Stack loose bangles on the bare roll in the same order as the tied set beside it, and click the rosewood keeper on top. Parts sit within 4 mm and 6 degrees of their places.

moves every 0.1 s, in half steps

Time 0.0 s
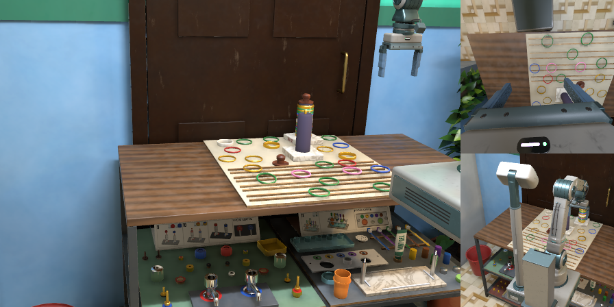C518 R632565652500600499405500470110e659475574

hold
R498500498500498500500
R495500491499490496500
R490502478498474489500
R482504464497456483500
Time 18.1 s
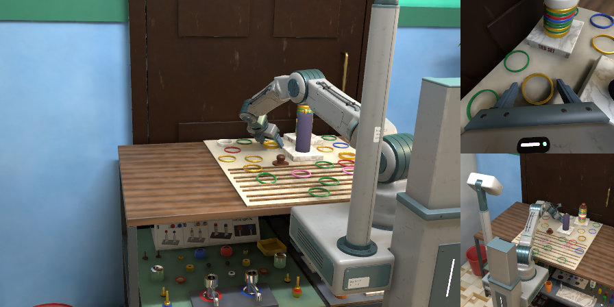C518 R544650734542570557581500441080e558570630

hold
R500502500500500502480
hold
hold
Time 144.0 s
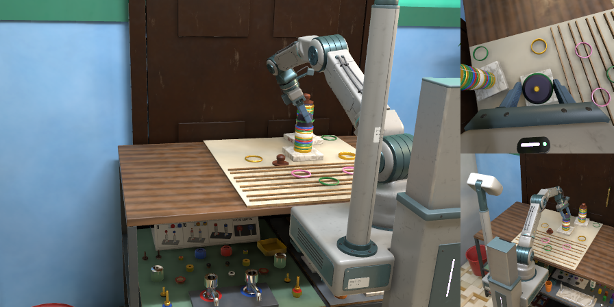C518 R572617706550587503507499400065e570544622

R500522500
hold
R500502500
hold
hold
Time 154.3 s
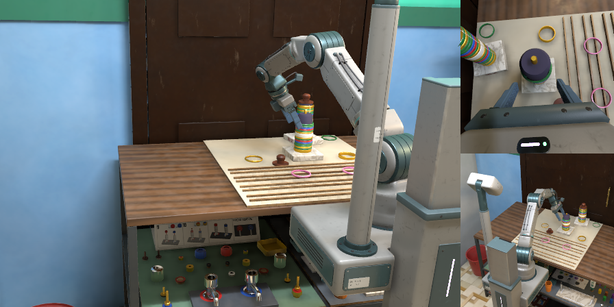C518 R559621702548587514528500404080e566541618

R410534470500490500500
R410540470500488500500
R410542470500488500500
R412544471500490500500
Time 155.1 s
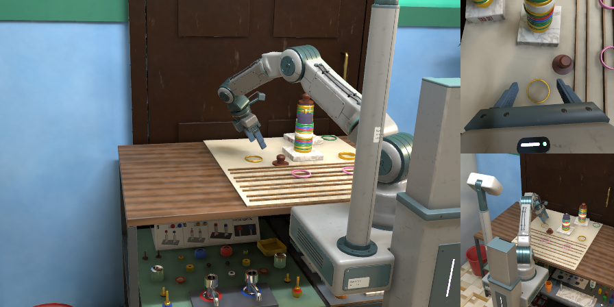C518 R527637692546587520540500409080e550551615

R483518495500498500500
R496512499
R500510500
hold
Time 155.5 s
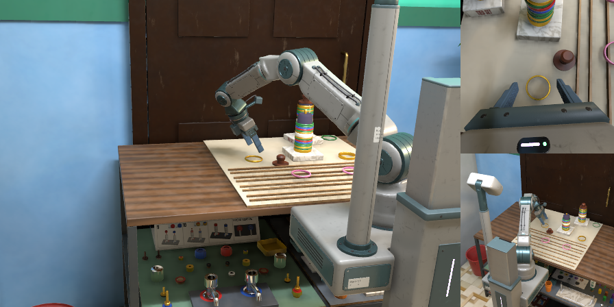C518 R526640691546587520541500409080e548553615

hold
hold
R502514500
R502530502
R502542502
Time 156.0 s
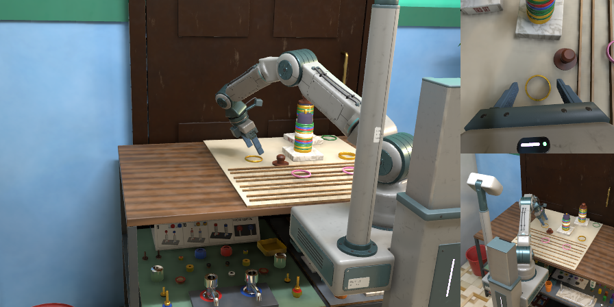C518 R526643691546587520541500409080e548555616

R502542500
R500534500
R500524500
R500512500
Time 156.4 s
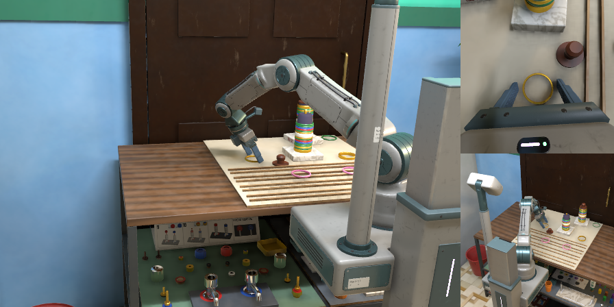C518 R526650691546587520541500409080e547558617

hold
hold
R500506500500500500480
hold
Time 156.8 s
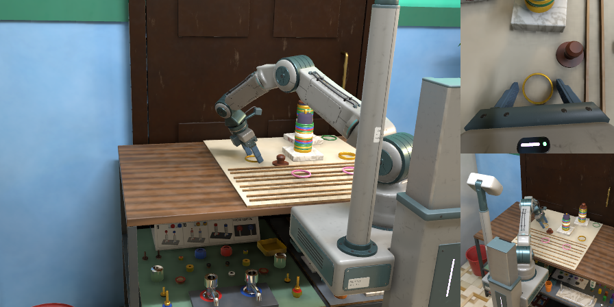C518 R526650691546586520541499409066e546559617

hold
hold
R500496500
R502482500502500502492
R508454503
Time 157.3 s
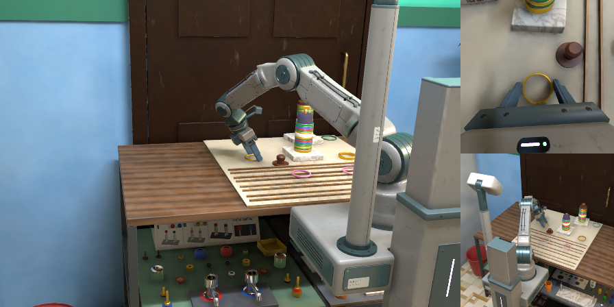C518 R526648691545587520541500409065e547557617

R519424505
R533410510
R544406514
R554408515
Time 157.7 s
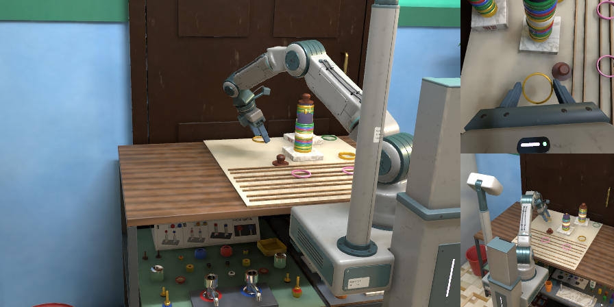C518 R533630694545587521541500409065e553547614

R558412518
R564418519
R567422522
R573426523
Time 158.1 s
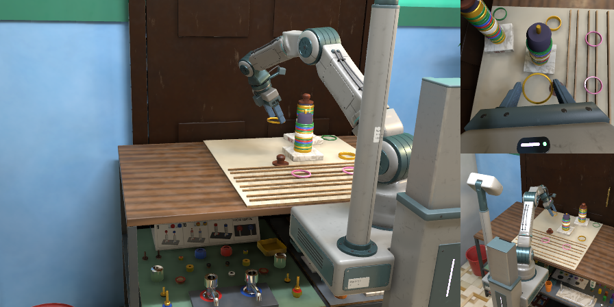C518 R546613698545587521541500409065e561538612

R577430523
R583440526500500498500
R587452527
R581472526
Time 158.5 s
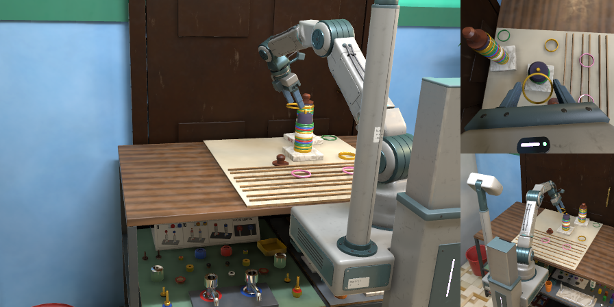C518 R563601703546587521541500409065e570532612

R565492521
R544508516
R527512509
R513514504
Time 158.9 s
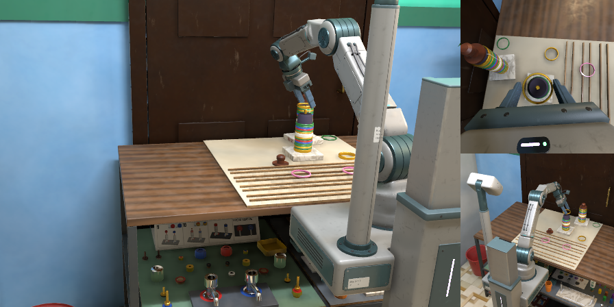C518 R572602706546587521541500409065e575531613

R504518501
R500520500
R498518500
R498512500
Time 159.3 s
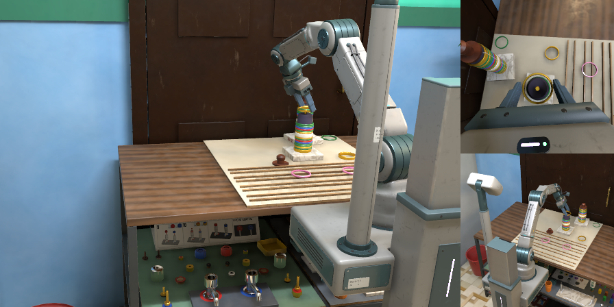C518 R572606706546587521541500409065e575532614

R498508500
R500504500
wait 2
R500500500
hold
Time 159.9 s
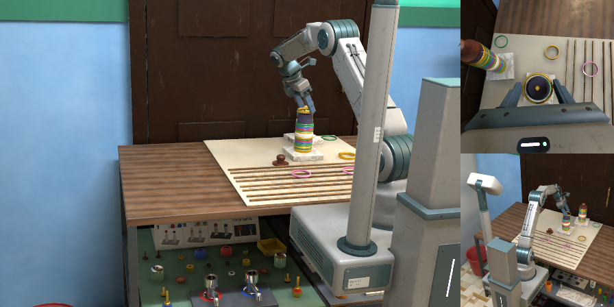C518 R572607706546587521541500409065e575532614

R500504500
R500510500
R500518500
R500526500
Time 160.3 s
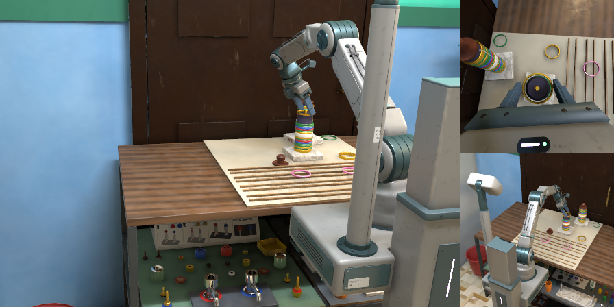C518 R572610706546587521541500409065e574533614

R500532500
R500534500
R500530500
R500520500
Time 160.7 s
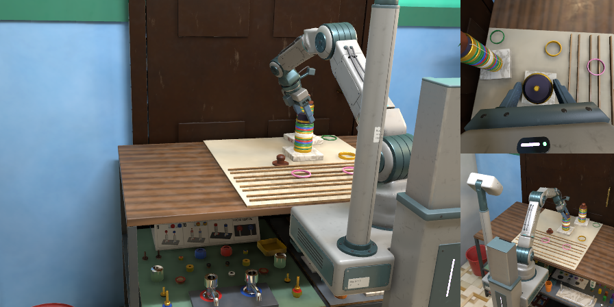C518 R572616706546587521541500409065e573535616

R500510500
R500504500
hold
hold
hold
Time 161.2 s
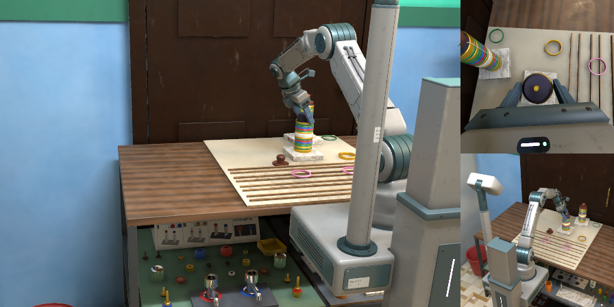C518 R572617706546587521541500409065e573535616

R500498500500500500515
hold
hold
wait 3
R493494495500498500500
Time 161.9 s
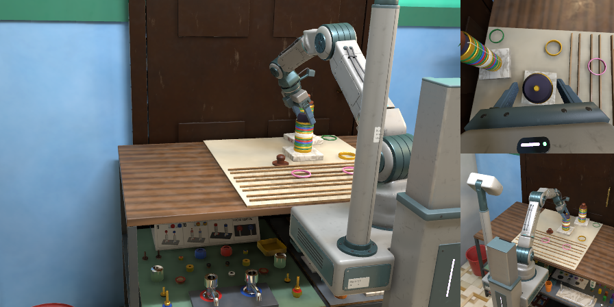C518 R572617706546587521541500409080e573535616

R486482487500496500500
R486460477500492498500
R497446473501486496500
R521444481503484496500
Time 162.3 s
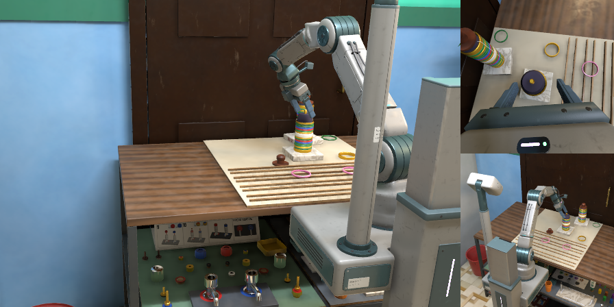C518 R570608702545586525548500412080e574530611

R547456500503482496500
R570478528503476494500e529480487
R581500550503470492500
R582520567505466493500
